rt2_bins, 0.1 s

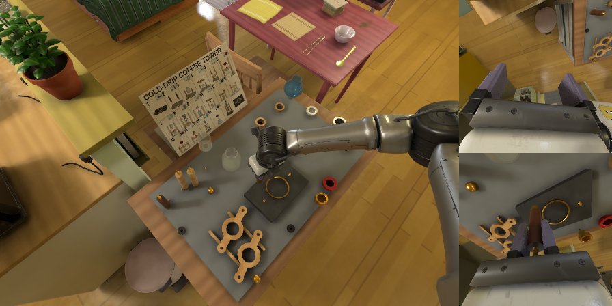R 457 -189 167, 0 0 -100, 24 -97 0, 23. L 331 498 570, 0 0 -100, 0 -100 0, 94. Base. Head -15 63. Camera 221 -16 839, 43 -11 -89, -25 -97 0

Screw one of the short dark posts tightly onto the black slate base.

0 130 107 128 128 126 145 214 128 128 128 128 128 128 0 128 128 128 128 128
